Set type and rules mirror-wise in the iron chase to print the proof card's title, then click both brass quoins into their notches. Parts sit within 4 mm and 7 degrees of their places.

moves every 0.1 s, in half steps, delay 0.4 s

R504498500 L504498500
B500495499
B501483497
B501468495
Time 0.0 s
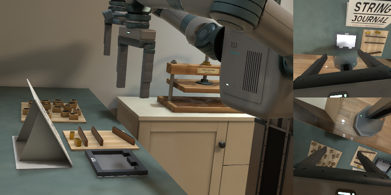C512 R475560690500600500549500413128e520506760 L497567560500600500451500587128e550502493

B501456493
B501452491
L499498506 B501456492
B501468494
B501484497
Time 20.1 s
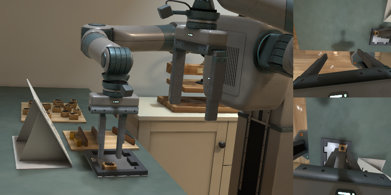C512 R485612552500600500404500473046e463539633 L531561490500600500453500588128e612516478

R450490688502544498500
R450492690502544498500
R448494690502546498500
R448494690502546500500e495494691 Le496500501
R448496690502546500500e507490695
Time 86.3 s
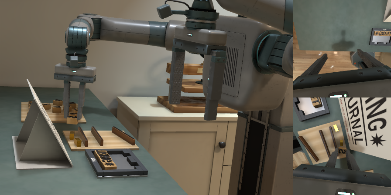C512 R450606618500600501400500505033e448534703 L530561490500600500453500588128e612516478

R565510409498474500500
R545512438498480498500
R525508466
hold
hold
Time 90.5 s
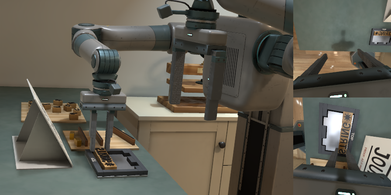C512 R476617579500600500405500469033e451541660 L530561490500600500453500588128e612516478

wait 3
R500478502
R499460506500502500500
R485452522498516500500
R468456543500534500508
R443466575500558500500
R422476599500580500500
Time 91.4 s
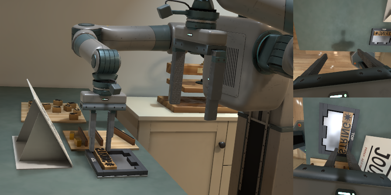C512 R476617579500600501405500469038e451541660 L530561490500600500453500588128e612516478

R405482622500596500500
R395484633500608500500e485490644
R390486642500614500500e492486649
R386490645500616500500
R387492647500618502500
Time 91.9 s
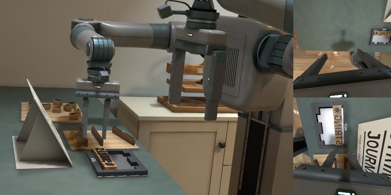C512 R469609588500600500400500493046e449537670 L530561490500600500453500588128e612516478

R387494647502618502500
R387496647502618502500
R386498645500618500500
R386500645500616500500
R385500647500616502500e527496595
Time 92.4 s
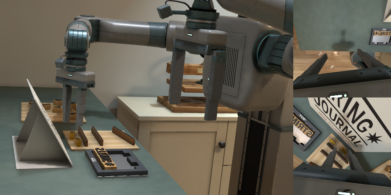C512 R448607614500600500422500563046e447535699 L530561490500600500453500588128e612516478

R385502647502616502500
R388504644502616502500
R398506631500606502500
R414508612500592502500
R436510585500568502500
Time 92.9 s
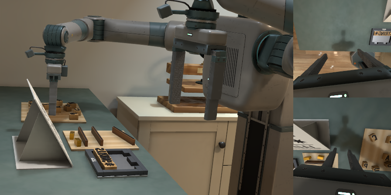C512 R425607641500600500490500599046e452536722 L530561490500600500453500588128e612516478

R456510557502546502500
R475506534502526502500
hold
R497500507
hold
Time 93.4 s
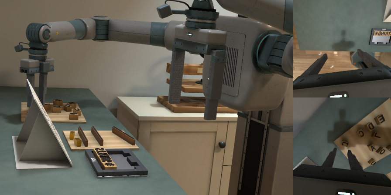C512 R406609665500600500555500584046e456536734 L530561490500600500453500588128e612516478

hold
hold
hold
hold
R504498499
hold
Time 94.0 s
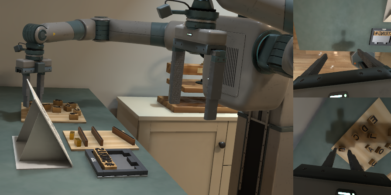C512 R403610669500600501564499577046e457536735 L530561490500600500453500588128e612516478

hold
R502498500
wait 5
R500514502498500500495
R500530502
R501540504
R501540504
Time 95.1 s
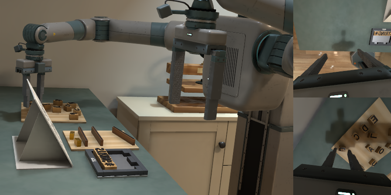C512 R403610669500600501564499577046e457536735 L530561490500600500453500588128e612516478

R500526502
R502516500
hold
R502500500
hold
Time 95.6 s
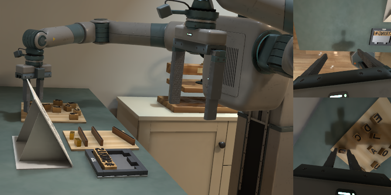C512 R403615669500600500564500577041e457539735 L530561490500600500453500588128e612516478

R500498502500500500488
hold
hold
R502498500500500500493
hold
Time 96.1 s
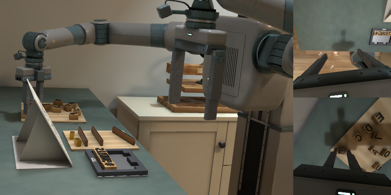C512 R403617669500600500564500577040e457540735 L530561490500600500453500588128e612516478

R502498500500500500504
R502498502
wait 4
R502482500
R502466500
R504450497500498500500
R509446495500494500500
R525454478500482500500
R544466459500464500500e494482489
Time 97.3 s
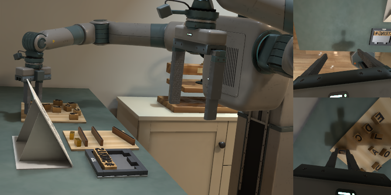C512 R403617669500600500564500577033e457539735 L530561490500600500453500588128e612516478

R570478431500442500500
R593484409500422500500
R612488388500404498500
R627490376500392498500
R634492368500386498500e470496422
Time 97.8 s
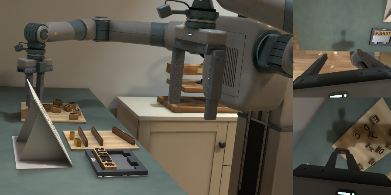C512 R405608667500600500558500582033e457536735 L530561490500600500453500588128e612516478

R638492368500384498500e470494409
R637494366500384498500e470494397
R639496366500384498500
R639498366500384498500
R637500366498384498500
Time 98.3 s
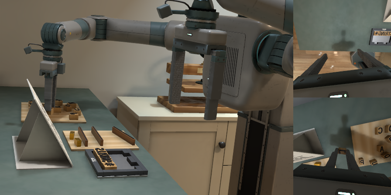C512 R426606646499600501500499600033e453535726 L530561490500600500453500588128e612516478

R637502366498384498500
R637504366498384498500e494506341
R639506366500384498500e503502332
R636508368500386500500
R624510382498396500500
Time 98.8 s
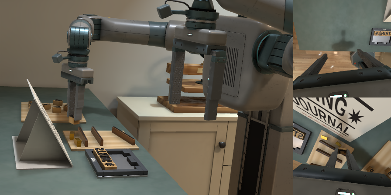C512 R452606619499600501430499571033e448534704 L530561490500600500453500588128e612516478

R606510399498410498500
R580510425498432498500
R557510449498452498500
R532506471
hold
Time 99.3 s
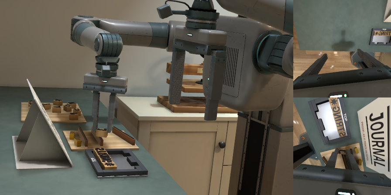C512 R478607593499600501400499502033e448535672 L530561490500600500453500588128e612516478

hold
hold
hold
hold
hold
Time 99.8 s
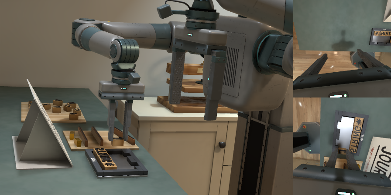C512 R489609583500600500405500470033e451537659 L530561490500600500453500588128e612516478

R501498504
hold
R501498506
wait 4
R500512502500498500500
R500524502
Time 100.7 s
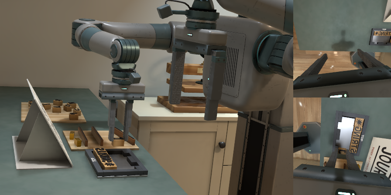C512 R489609583500600500405500470033e451537659 L530561490500600500453500588128e612516478

R501538504
R501544506
R501538506
R499526506
hold
R501506504
hold
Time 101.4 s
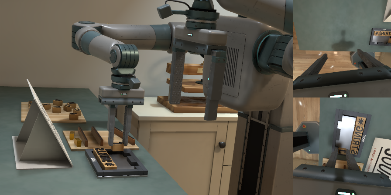C512 R489614583500600500405500469033e451540659 L530561490500600500453500588128e612516478

hold
hold
hold
R501498504500500502510
R501498504500500502505
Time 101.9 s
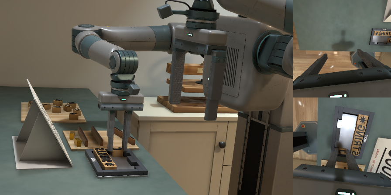C512 R489617583500600499405500469033e451542660 L531561490500600500453500588128e612516478

hold
R500498502500500500500
hold
hold
hold
R502478502
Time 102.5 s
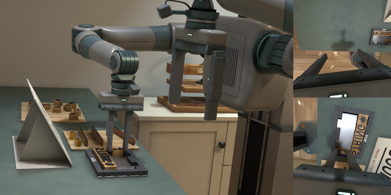C512 R489618583499600500405499469038e451542660 L530561490500600500453500588128e612516478

R499460506
R490450526500506500500
R478456554500514500508
R459466589500526500500e478478594
R444476622500536500500e475480631
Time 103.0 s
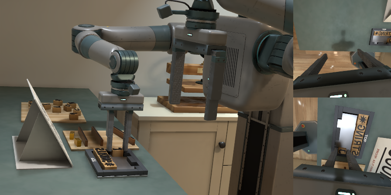C512 R489617583500600500405500469038e451542660 L530561490500600500453500588128e612516478

R429482648500544500500e478482663
R424486665500548500500
R419488674502552500500
R418488678502552500500
R418492678502552500500
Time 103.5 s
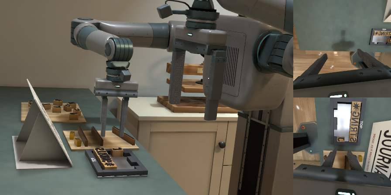C512 R482609596499600499402499482046e448537671 L530561490500600500453500588128e612516478

R418494680502552500500e542494698
R418494680502552500500e557494690
R418496680502554500500e570492682
R418498678500554500500
R418500678500554500500
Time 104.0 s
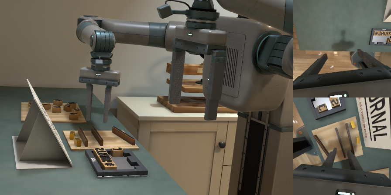C512 R466607629500600499401500516046e449535709 L530561490500600500453500588128e612517478

R418500678502552500500
R418500678502552500500
R418502678502552502500
R420504676502552502500
R427506661502546502500
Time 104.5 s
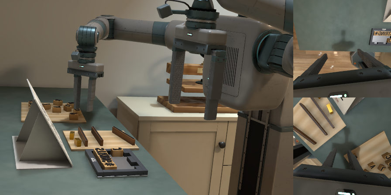C512 R450607663500600499413501550046e462535745 L530561490500600500453500588128e612516478

R438508639502540502500
R453508604500530502500
R468508572500522502500
R482506541
hold
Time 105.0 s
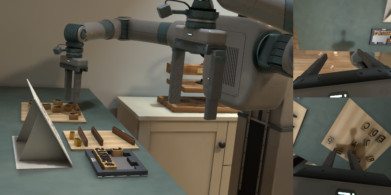C512 R434608696500600500435501576046e479536767 L530561490500600500453500588128e612516478

hold
hold
hold
hold
hold
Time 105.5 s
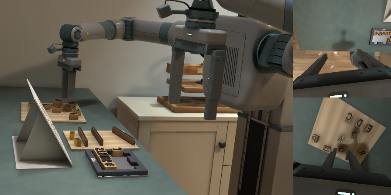C512 R429610708500600500444500583046e485536772 L530561490500600500453500588128e612516478

R502498498
R504498497
hold
hold
R502498500
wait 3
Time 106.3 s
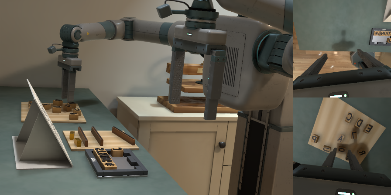C512 R429610708500600500444500583046e485536772 L530561490500600500453500588128e612516478

hold
hold
R504514499500500500495
R504530497
R504540497
R502538498
R502526500
R502514500
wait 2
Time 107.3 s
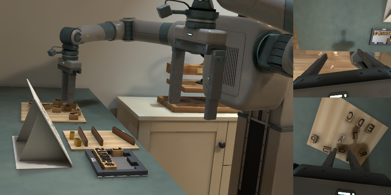C512 R429613708500600500444500583046e485537772 L530561490500600500453500588128e612516478

hold
R502498500502500500488
hold
R502498500500500500494
hold
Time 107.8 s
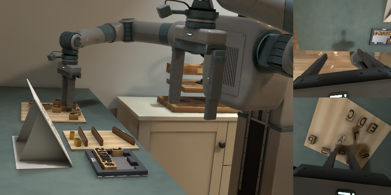C512 R429617708500600500444500583041e484537771 L530561490500600500453500588128e612516478

hold
hold
R502482502
R502468500
R504450497e496486499
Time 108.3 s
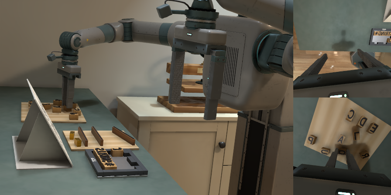C512 R429617707500600500444500583033e484537771 L530561490500600500453500588128e612516478

R507446491500496500500e491486495
R516454469502492500500e486488490
R528468443502484500500e473492480
R544478406500474500500e458494462
R560484376500464500500
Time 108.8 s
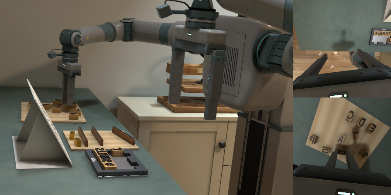C512 R429613707500600500444500583033e485537772 L530561490500600500453500588128e612516478

R574486349500456500500
R584490332500452498500
R588492321500450498500e404498385
R590492318498448498500e403496365
R589494316498448498500e404496349
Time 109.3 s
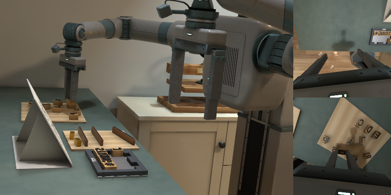C512 R434607696499600501435499576033e480535767 L530561490500600500453500588128e611516478

R589494316498448498500e410498334
R589496316498448498500e418498318
R590498318498448500500e428500309
R590500318498448500500e443500296
R590502318498448500500e456504292
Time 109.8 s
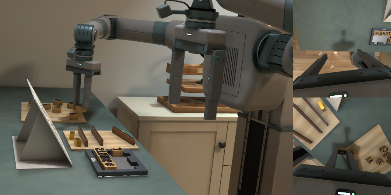C512 R450606662500600501414499550033e462534746 L530561490500600500453500588128e612516478

R590502318498448498500e472506288
R589504316498448498500e488506287
R590506318498448498500
R588508321498448500500
R581508338498454500500
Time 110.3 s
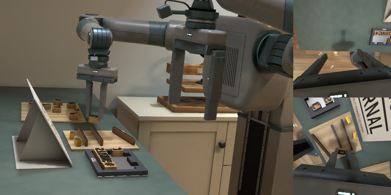C512 R467606626500600501402499518033e448534709 L530561490500600500453500588128e612516478

R570510360498460500500
R551510397498470500500
R534510430496478501500
R518506461
hold
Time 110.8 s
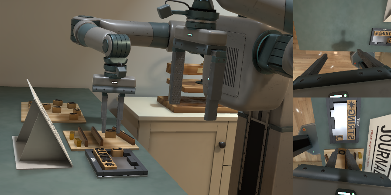C512 R484607591500600501401500484033e449535668 L530561490500600500453500588128e612516478

hold
hold
hold
hold
hold
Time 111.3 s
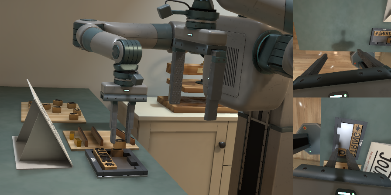C512 R491609577500600500405500469033e453537653 L530561490500600500453500588128e612516478

hold
R499500506
hold
hold
R501498504
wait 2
